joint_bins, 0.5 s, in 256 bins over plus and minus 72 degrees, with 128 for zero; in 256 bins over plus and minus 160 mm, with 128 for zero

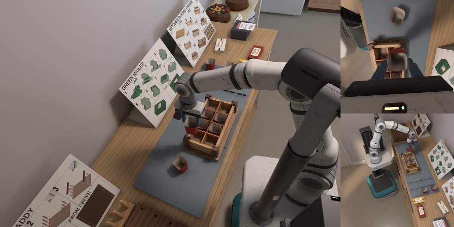R joints -72 15 105 1 59 83, 203 459 220, -1 1 -100, 19 98 0, 55. Torso joints 512. Base. Camera -346 292 1033, 56 26 -79, 23 -96 -15

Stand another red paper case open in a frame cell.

132 131 137 128 115 128 120 128 128 128 128
